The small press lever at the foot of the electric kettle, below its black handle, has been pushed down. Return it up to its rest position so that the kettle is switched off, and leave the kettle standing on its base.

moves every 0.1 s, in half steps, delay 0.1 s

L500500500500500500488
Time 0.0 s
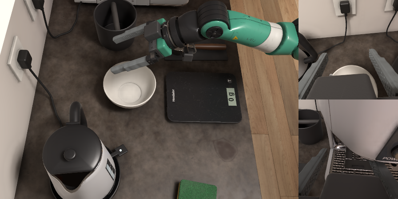C563 R537655459416554501501500600080e649633458 L486655360416554501501500600080e598633359

L503504493501498498500
L509512482503492497476
L521530457507484494500
L532550429511474489500
L538566405512466485500
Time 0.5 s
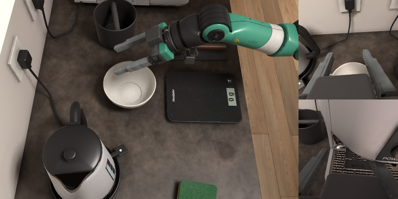C563 R537655459416554501501500600080e649633458 L488658356417556498496498600056e599633358

L541574394515460484500
L540578391515458484500
L538578390515458484500
L534578389515458482500
L530578389515458482500
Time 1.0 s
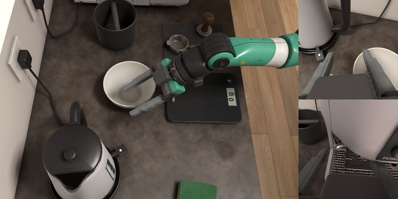C563 R537655459416554501501500600080e649633458 L496674334427566483468489594056e601634355

L522568403512464485500
L515552428509472488500
L508530456505484493500
hold
hold
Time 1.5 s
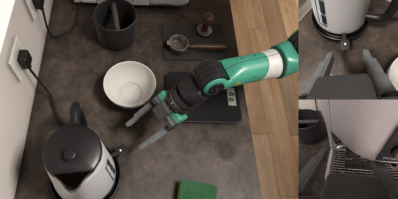C563 R537655459416554501501500600080e649633458 L499685318437573474448486584056e597632351

hold
L498502499501500498486
L491512495
L482524491503502497500
L473540486504502495500
L466548483505504493500
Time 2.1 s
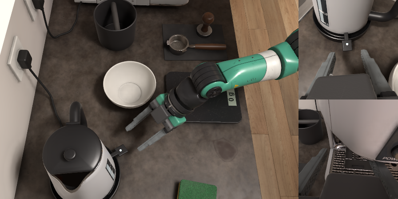C563 R537655459416554501501500600080e649633458 L499687317438574474448486584042e594631350

L464550482505504493500
L466546483503504493500
L475536488502504494500
L483524494
L493514497
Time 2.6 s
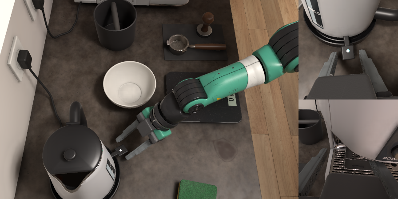C563 R537655459416554501501500600080e649633458 L492696314441577477449486585042e581623345

hold
hold
L500500500500500500460
L500500500500500500460
L500500500500500500460
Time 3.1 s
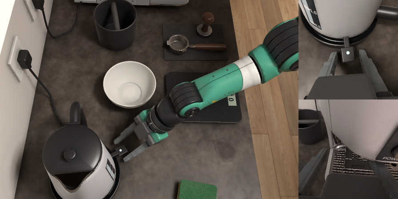C563 R537655459416554501501500600080e649633458 L491698313441578478450486585042e578621344

L500500500500500500469
hold
hold
hold
hold
L502496501505502493500
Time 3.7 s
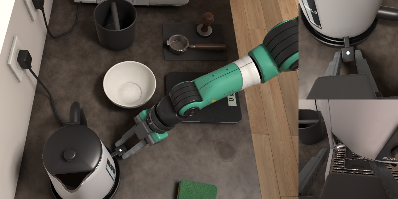C563 R537655459416554501501500600080e649633458 L491698313441578478449486585026e578621344

L502494501510502485500
L502490501516502476500
L502490501518504475500
L502490501517504477500
L502492501513504482516
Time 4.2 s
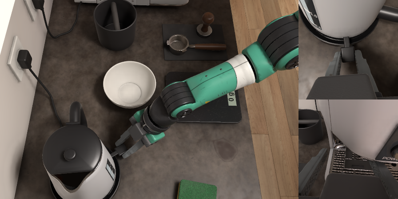C563 R537655459416554501501500600080e649633458 L491697313452587485447485584026e572615341

L502494501509502488500
L502496501
hold
hold
hold
hold
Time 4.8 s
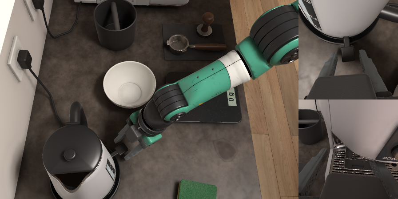C563 R537655459416554501501500600080e649633458 L491696313458590490447485583042e564605337

hold
L501500503499500504518
L509494505498500510500
L516490508497502514500
L524484511498502516526
L538474512496502522500
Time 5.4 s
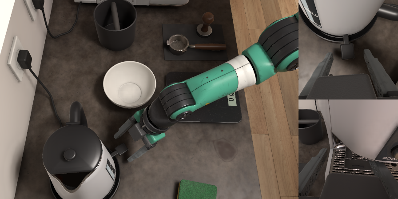C563 R537655459416554501501500600080e649633458 L492695314455589489448483584060e572615340

L554466516496500526500
L574460520496500533500
L585454518496500533500
L585456513495502530500
L572464508495502524500
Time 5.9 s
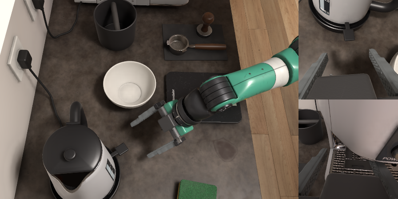C563 R537655459416554501501500600080e649633458 L504689317439578488452476584080e597632348

L547476505498502516500
L525486503498500510500
hold
hold
L498500499500500500500
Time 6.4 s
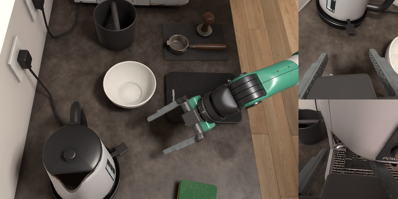C563 R537655459416554501501500600080e649633458 L514683319430571486455473585080e611636353

hold
hold
hold
hold
hold
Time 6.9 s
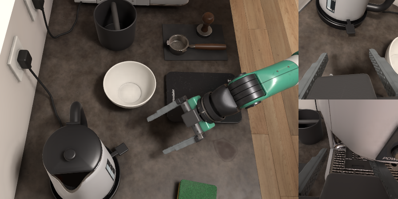C563 R537655459416554501501500600080e649633458 L514683319431571486456473585080e611636353

hold
hold
hold
hold
hold
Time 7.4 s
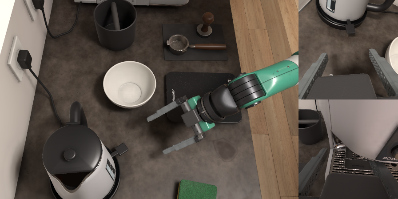C563 R537655459416554501501500600080e649633458 L514683319431571486455473585080e611636353

done
